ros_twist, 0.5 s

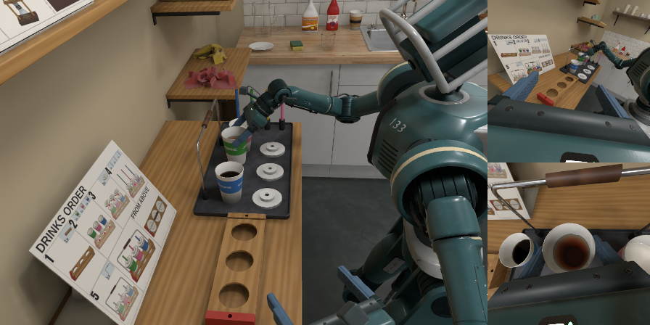R 569 -236 154, 68 24 -69, 34 -94 0, 86. L 279 477 330, 55 -82 -16, -83 -56 0, 110. Base. Camera 274 867 827, 20 -80 -57, -98 -20 -5

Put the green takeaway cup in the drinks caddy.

right_twist: {linear: {x: -0.012, y: 0.060, z: 0.138}, angular: {x: 0.00, y: 0.00, z: 0.14}}
right_gripper: {position: 0.079}
left_twist: {linear: {x: 0.000, y: 0.000, z: 0.000}, angular: {x: 0.00, y: 0.00, z: 0.00}}
left_gripper: {position: 0.110}
cmd_vel: {linear: {x: 0.000, y: 0.000}, angular: {z: 0.000}}
